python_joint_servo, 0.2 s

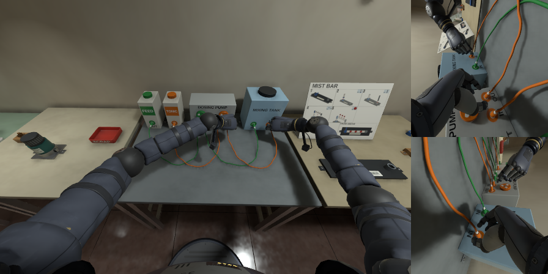R joints 41 43 -27 62 93 -55 -117, 695 -374 57, 72 -6 -70, 9 100 0, 15, tips 15 26 124, 15 68 125, 6 44 71, -10 41 63, -22 40 57. L joints 61 6 -70 70 41 -40 -40, 675 -114 87, 71 2 -70, -3 100 -1, 18, tips 15 -24 125, 16 -70 126, 6 -44 74, -10 -40 67, -21 -39 60. Torso joints 697. Base. Head 0 47. Camera 130 -1 588, 68 0 -73, 0 -100 0
right.servo_j([0.719, 0.747, -0.473, 1.073, 1.632, -0.953, -2.037])
right.gripper.move(0.015)
right.move_thumb(0.015, 0.026, 0.124)
right.move_index(0.015, 0.068, 0.125)
right.move_middle(0.006, 0.044, 0.071)
right.move_ring(-0.010, 0.041, 0.063)
right.move_little(-0.022, 0.040, 0.057)
left.servo_j([1.067, 0.102, -1.222, 1.213, 0.722, -0.690, -0.691])
left.gripper.move(0.018)
left.move_thumb(0.015, -0.024, 0.125)
left.move_index(0.016, -0.070, 0.126)
left.move_middle(0.006, -0.044, 0.074)
left.move_ring(-0.010, -0.040, 0.067)
left.move_little(-0.021, -0.039, 0.060)
torso.move(0.697)
base.move(0.000, 0.000, 0.000)
head.move(-0.001, 0.819)

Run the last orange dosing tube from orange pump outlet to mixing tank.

right.servo_j([0.691, 0.792, -0.466, 1.169, 1.622, -0.948, -1.964])
right.gripper.move(0.020)
right.move_thumb(0.015, 0.023, 0.124)
right.move_index(0.015, 0.071, 0.125)
right.move_middle(0.006, 0.044, 0.073)
right.move_ring(-0.010, 0.041, 0.064)
right.move_little(-0.022, 0.040, 0.058)
left.servo_j([1.023, 0.199, -1.194, 1.432, 0.609, -0.815, -0.545])
left.gripper.move(0.019)
left.move_thumb(0.015, -0.023, 0.125)
left.move_index(0.015, -0.070, 0.126)
left.move_ring(-0.010, -0.040, 0.066)
